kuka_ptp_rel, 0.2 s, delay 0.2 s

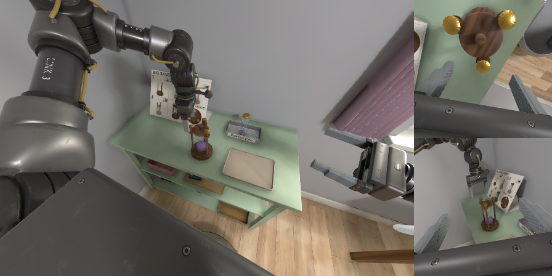R joints 33 45 -7 137 -54 10 -99, 427 -134 1184, 25 97 -7, 97 -24 8, 110. L joints 122 38 -125 111 -68 18 -94, 500 305 1036, 0 0 -100, -95 -30 0, 90. Torso joints 757. Camera 121 34 1450, 59 29 -75, 44 -90 0

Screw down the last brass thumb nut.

R: PTP_REL {A1 -0.21, A2 0.07, A3 0.12, A4 -0.01, A5 0.07, A6 0.11, A7 -0.13}
L: PTP_REL {A1 4.24, A2 3.74, A3 -0.73, A4 1.46, A5 -3.00, A6 2.16, A7 -0.68}
L: GRIP(90.4)
